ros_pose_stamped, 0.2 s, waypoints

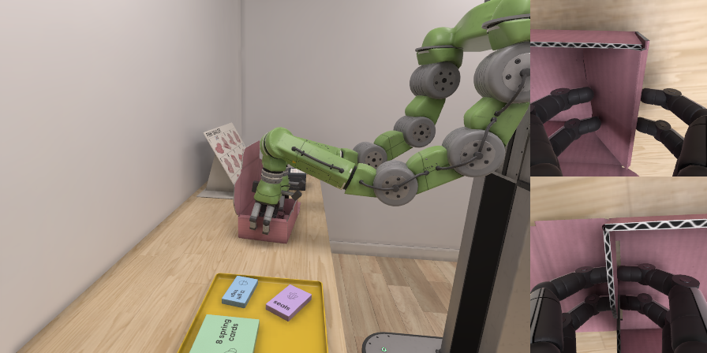R 568 -110 -2, 1 0 -100, 14 99 0, 0, tips 18 -10 128, 18 5 128, -18 6 128, -18 -7 128. L 599 82 35, 15 -5 -99, 14 99 -3, 46, tips 19 28 131, 18 -34 132, -18 -27 131, -18 27 131. Base. Camera 500 915 418, 11 -96 -26, -99 -12 1
right_pose: {position: {x: 0.5678, y: -0.1103, z: -0.0023}, orientation: {x: 0.072, y: 0.997, z: 0.002, w: 0.004}}
right_gripper: {position: 0.0000}
right_thumb: {thumb_x: 0.0181, thumb_y: -0.0097, thumb_z: 0.1279}
right_index: {index_x: 0.0184, index_y: 0.0051, index_z: 0.1278}
right_middle: {middle_x: -0.0184, middle_y: 0.0057, middle_z: 0.1282}
right_ring: {ring_x: -0.0184, ring_y: -0.0069, ring_z: 0.1282}
left_pose: {position: {x: 0.5986, y: 0.0821, z: 0.0354}, orientation: {x: 0.068, y: 0.995, z: -0.018, w: 0.078}}
left_gripper: {position: 0.0460}
left_thumb: {thumb_x: 0.0188, thumb_y: 0.0284, thumb_z: 0.1308}
left_index: {index_x: 0.0184, index_y: -0.0336, index_z: 0.1316}
left_middle: {middle_x: -0.0184, middle_y: -0.0275, middle_z: 0.1308}
left_ring: {ring_x: -0.0184, ring_y: 0.0266, ring_z: 0.1309}
base: {forward: 0.0000, left: 0.0000, turn_left: 0.000}

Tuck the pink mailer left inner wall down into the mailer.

right_pose: {position: {x: 0.5644, y: -0.1120, z: -0.0198}, orientation: {x: 0.072, y: 0.997, z: 0.000, w: -0.006}}
right_thumb: {thumb_x: 0.0184, thumb_y: 0.0008, thumb_z: 0.1226}
right_index: {index_x: 0.0184, index_y: -0.0131, index_z: 0.1177}
right_middle: {middle_x: -0.0184, middle_y: -0.0124, middle_z: 0.1171}
right_ring: {ring_x: -0.0184, ring_y: 0.0113, ring_z: 0.1167}
left_pose: {position: {x: 0.6064, y: 0.0865, z: 0.0311}, orientation: {x: 0.067, y: 0.987, z: -0.017, w: 0.148}}
left_gripper: {position: 0.0408}
left_thumb: {thumb_x: 0.0188, thumb_y: 0.0240, thumb_z: 0.1308}
left_index: {index_x: 0.0184, index_y: -0.0323, index_z: 0.1317}
left_middle: {middle_x: -0.0184, middle_y: -0.0292, middle_z: 0.1303}
left_ring: {ring_x: -0.0184, ring_y: 0.0235, ring_z: 0.1309}
